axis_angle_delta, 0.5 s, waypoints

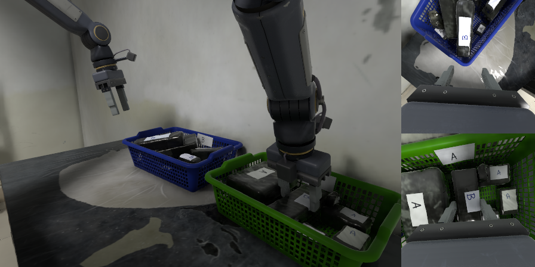R 670 -242 69, 31 -3 -95, -10 -100 0, 57. L 523 295 203, 17 -19 -97, -75 -66 0, 67. Camera 210 -426 337, 65 71 -28, 74 -67 1

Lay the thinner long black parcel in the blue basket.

right position: 0.1 1.5 9.3; rotation: -0.07 0.01 1.00 1.0; gripper: 4.9
left position: 0.0 0.0 0.0
